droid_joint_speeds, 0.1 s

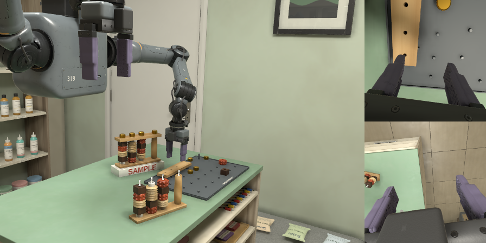R joints -30 147 25 79 -81 49 111, 511 -428 515, 0 0 -100, 0 -100 0, 94. L joints 90 72 -124 128 -62 -20 42, 291 336 107, 0 0 -100, 99 -17 0, 62. Torso joints 659. Base. Camera 926 -977 563, -41 89 -20, 90 43 4

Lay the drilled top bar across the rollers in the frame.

[0.01, 0.02, -0.01, -0.03, -0.02, 0.03, -0.03, 0.00, 0.04, 0.56, -0.38, -0.15, 0.39, -0.07, -0.64, 0.34, -0.010, 0.000, 0.000, 0.00]
